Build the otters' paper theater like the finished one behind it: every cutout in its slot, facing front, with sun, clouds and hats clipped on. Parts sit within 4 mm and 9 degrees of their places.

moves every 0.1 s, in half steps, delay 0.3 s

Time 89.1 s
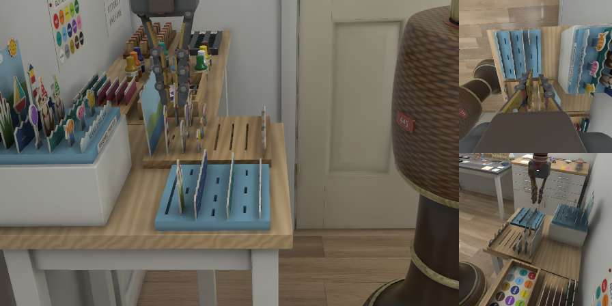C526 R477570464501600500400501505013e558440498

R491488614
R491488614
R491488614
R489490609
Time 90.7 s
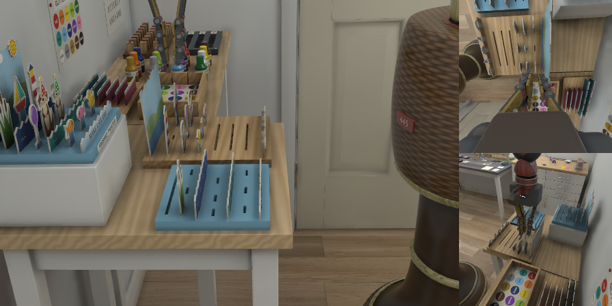C526 R472572515501600500400501505013e555438521

R502498498
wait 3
R502512500
R502526500
R504542500
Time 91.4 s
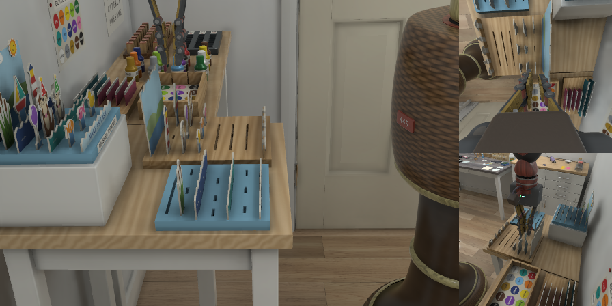C526 R472572515501600500400501505013e555438521

R502548500
R502552500
R502550502
R504542502
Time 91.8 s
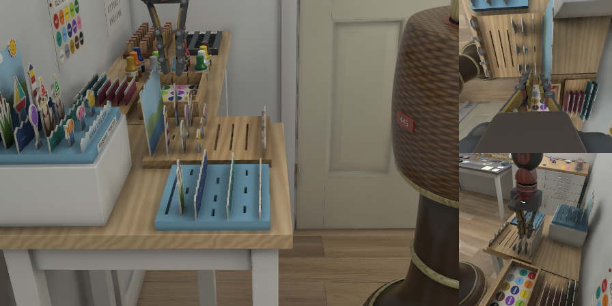C526 R472581515501600500400501505013e552442521

R504530500
R502518500
R502508500
Re482506496
